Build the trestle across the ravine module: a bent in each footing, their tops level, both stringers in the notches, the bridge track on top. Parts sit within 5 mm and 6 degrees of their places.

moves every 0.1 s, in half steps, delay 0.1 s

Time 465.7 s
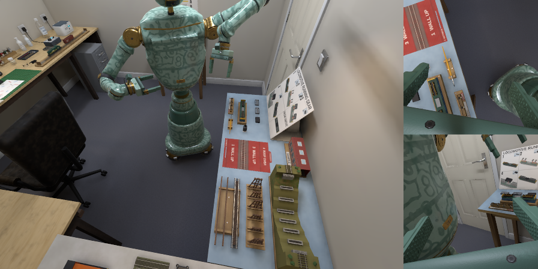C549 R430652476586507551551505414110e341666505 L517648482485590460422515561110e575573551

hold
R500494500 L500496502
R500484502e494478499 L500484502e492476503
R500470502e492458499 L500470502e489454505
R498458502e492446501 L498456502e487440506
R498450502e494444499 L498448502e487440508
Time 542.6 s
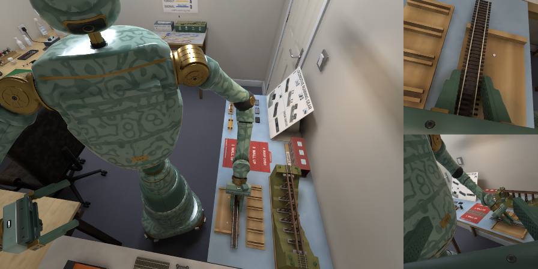C549 R415616291583507555555505417110e322624315 L533726322489570429401499515029e541633408

hold
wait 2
L502478500
L506454499
L520434498
L539422493
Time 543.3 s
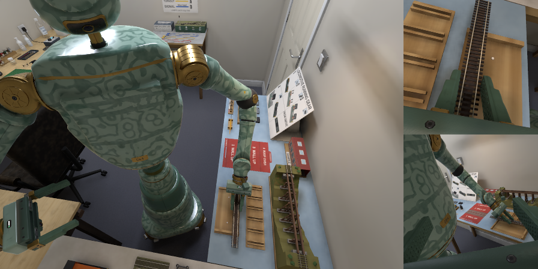C549 R415616291583507555555505417110e322624315 L534721322489570429401499514028e546629408

L561418491
L575422489
L583430488
L589434487
L591440489500500498500
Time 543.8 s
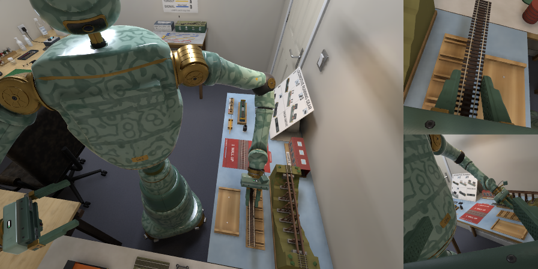C549 R415616291583507555555505417110e322624315 L550702319489570430401499515028e558610407

L597444488
L599450488e516466482
L601458488502500500500e513478476
L603474486
L595498489
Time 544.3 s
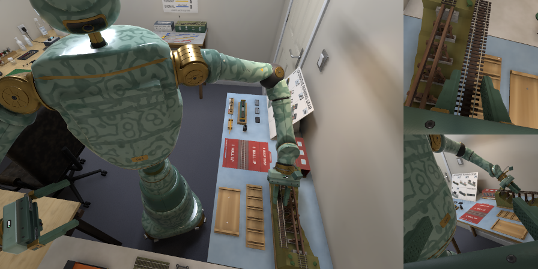C549 R415615291583507555555505417110e322624315 L575688316489570430401499515028e562600404

L564520492
L528536499500498498500
L506530501
L500514500
hold
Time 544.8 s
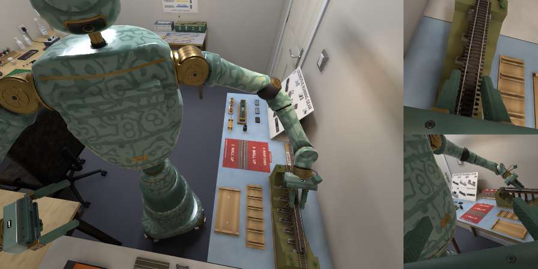C549 R415616291583507555555505417110e322624315 L589693314489571430401499515028e560610398

hold
hold
L500504502
L500510502
L498512502502500498500
L498510500
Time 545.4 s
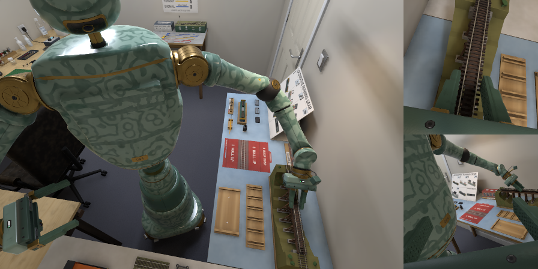C549 R415616291583507555555505417110e322624315 L589694314490571430401500514028e559611398

L500504496
L499502492
L499502494
L500506500498500500500
L500506502496500500500
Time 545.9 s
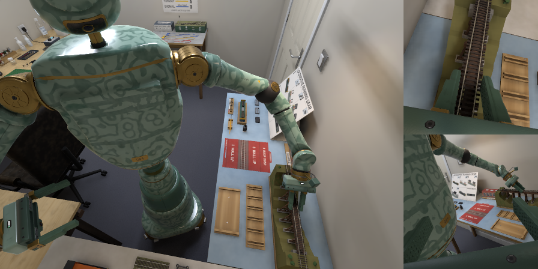C549 R415616291583507555555505417110e322624315 L589696313490571431401501515028e559613397

L498506502
L498504502498500500500
L500504502
hold
hold
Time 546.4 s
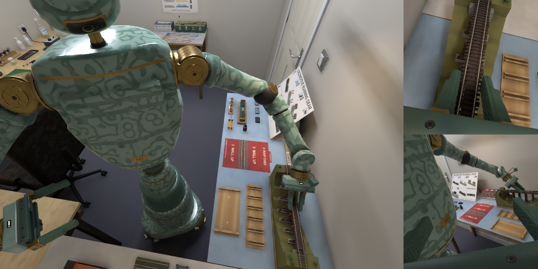C549 R415616291583507555555505417110e322624315 L589697313490570429401501515028e558614397

hold
L500504502500500500515
L500504502500500500512
hold
hold
L500488500
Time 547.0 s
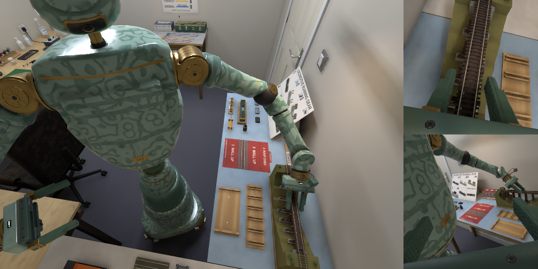C549 R415616291583507555555505417110e322624315 L589698314490570429401500515040e558615397

L500472500
L499454506
L493444513
L487442524
L480446537e518420532
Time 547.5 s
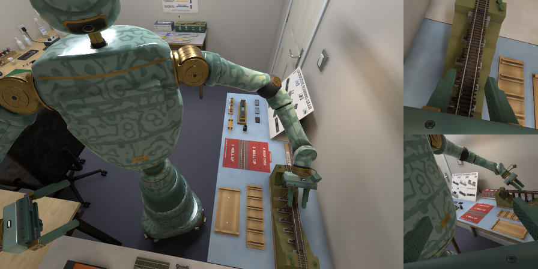C549 R415616291583507555555505417110e322624315 L589689315490570429401501514040e561607401

L475452543498502500500e519406520
L477462539e520402496
L475474529498502502500e515414470
L485480522e510432465
L494490515500500500500
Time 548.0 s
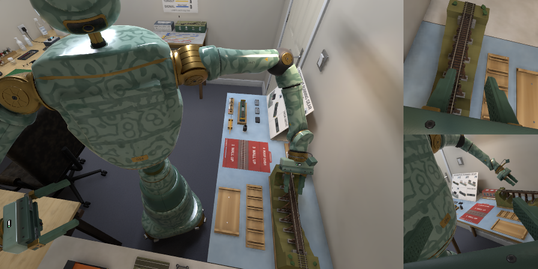C549 R415616291583507555555505417110e322624315 L583679324490570429401500515040e565584402

hold
L500498502
hold
hold
hold
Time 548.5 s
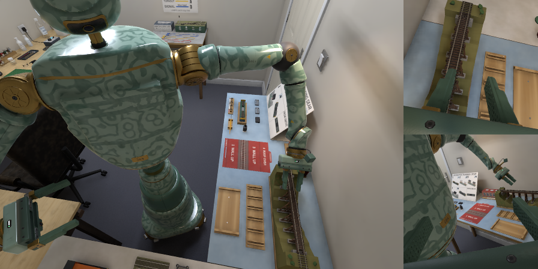C549 R415616291583507555555505417110e322624315 L582677326490570429401500515040e566579399

hold
hold
hold
hold
hold
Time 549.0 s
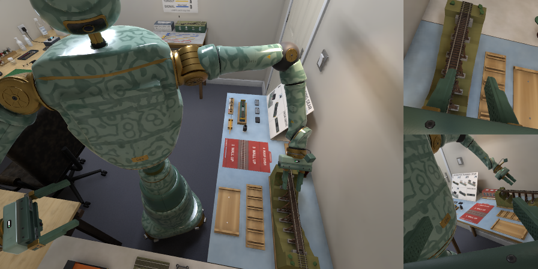C549 R415616291583507555555505417110e322624315 L582677326490570429401500515040e566579400

hold
hold
hold
hold
hold
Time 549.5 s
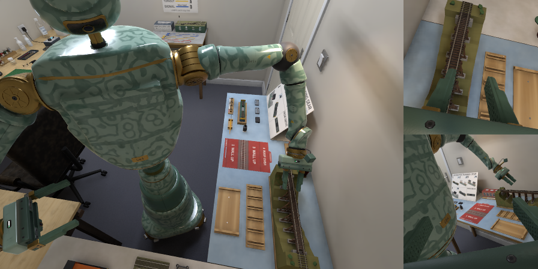C549 R415616291583507555555505417110e322624315 L582677326490570429401500515040e566579400

done
